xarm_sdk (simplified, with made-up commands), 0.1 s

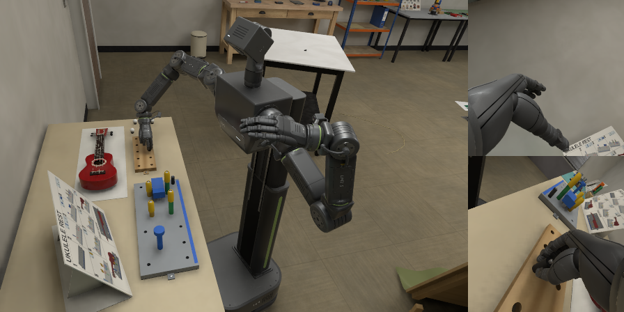R 302 -460 865, 1 0 -100, 27 96 0, 9, tips 12 29 105, 21 49 106, 5 50 106, -8 34 53, -18 33 48. L 312 381 1432, 56 -63 -53, -66 4 -75, 81, tips 13 10 103, 18 -89 104, 3 -90 105, -11 -90 102, -24 -88 86. Base. Camera 736 905 1844, -47 -66 -58, -85 52 9
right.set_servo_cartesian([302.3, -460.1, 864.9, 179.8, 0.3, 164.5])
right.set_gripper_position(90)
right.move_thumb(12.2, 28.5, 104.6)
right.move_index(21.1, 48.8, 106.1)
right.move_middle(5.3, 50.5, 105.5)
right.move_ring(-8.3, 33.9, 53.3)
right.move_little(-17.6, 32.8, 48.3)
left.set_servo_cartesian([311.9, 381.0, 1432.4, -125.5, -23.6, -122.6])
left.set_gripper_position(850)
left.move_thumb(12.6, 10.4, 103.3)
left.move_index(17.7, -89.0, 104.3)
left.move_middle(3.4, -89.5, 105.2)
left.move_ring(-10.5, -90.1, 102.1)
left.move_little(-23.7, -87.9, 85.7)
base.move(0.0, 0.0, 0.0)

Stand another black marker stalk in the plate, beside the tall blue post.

right.set_servo_cartesian([302.7, -459.1, 887.3, 179.8, 0.4, 164.5])
right.set_gripper_position(0)
right.move_thumb(14.2, 39.4, 101.3)
right.move_index(18.9, 41.7, 103.0)
right.move_middle(5.1, 45.0, 103.2)
right.move_ring(-8.4, 34.0, 51.9)
right.move_little(-16.8, 32.9, 46.8)
left.set_servo_cartesian([312.1, 380.9, 1432.4, -125.5, -23.7, -122.7])
base.move(0.0, -0.1, 0.0)
